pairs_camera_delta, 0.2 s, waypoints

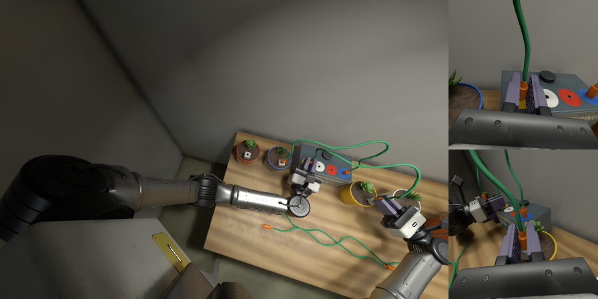R 530 172 566, -56 -77 30, 83 -52 22, 13. L 321 49 635, 44 -85 30, 90 41 -15, 13. Head 45 69. Camera 732, 0 -36 -93

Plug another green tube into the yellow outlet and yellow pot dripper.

R: position x=-4 y=+9 z=+14 rotation rx=-1.8 ry=+0.4 rz=+0.6 grip=-13 | L: position x=-5 y=+4 z=+15 rotation rx=-1.5 ry=-1.3 rz=+0.4 grip=-13 | head pan=+0.2 tilt=-0.1
